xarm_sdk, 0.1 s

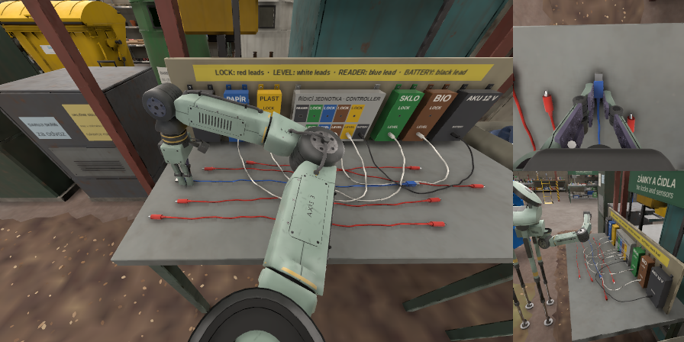R 639 227 19, 1 7 -100, 100 -2 0, 14. Base. Head 0 42. Camera 239 0 409, 74 0 -67, 0 -100 0
arm.set_servo_cartesian([639.4, 227.4, 19.2, 179.8, -4.0, 89.1])
arm.set_gripper_position(99)
base.move(0.0, 0.0, 0.0)
head.move(0.1, 42.0)

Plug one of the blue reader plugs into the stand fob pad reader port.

arm.set_servo_cartesian([640.4, 230.4, 24.2, 179.7, -4.0, 89.1])
arm.set_gripper_position(3)
base.move(0.2, 0.0, 0.0)
